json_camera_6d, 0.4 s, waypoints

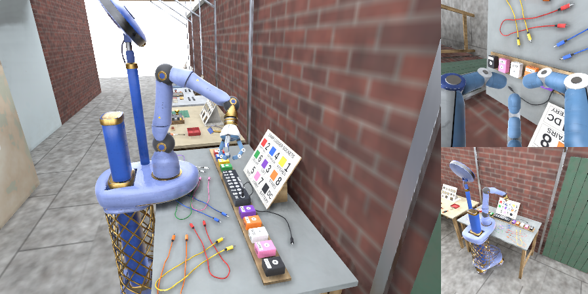R 38 51 1119, -5 96 -27, 25 27 93, 25, tips 0 -20 132, 18 10 133, -18 10 133. Base. Camera 1618, -2 -92 -38
{"arm": {"position": [0.038, 0.051, 1.119], "rotation": [-0.967, 0.024, 0.253, 0.250, 0.270, 0.930], "gripper": 0.025, "thumb": [0.000, -0.020, 0.132], "index": [0.018, 0.010, 0.133], "middle": [-0.018, 0.010, 0.133]}, "base": [0.000, 0.000, 0.000]}

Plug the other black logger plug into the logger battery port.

{"arm": {"position": [0.068, 0.157, 1.138], "rotation": [-0.995, -0.021, 0.101, 0.095, 0.213, 0.972], "gripper": 0.025, "thumb": [0.000, -0.020, 0.133], "index": [0.018, 0.010, 0.133], "middle": [-0.018, 0.010, 0.133]}, "base": [0.000, 0.000, 0.000]}
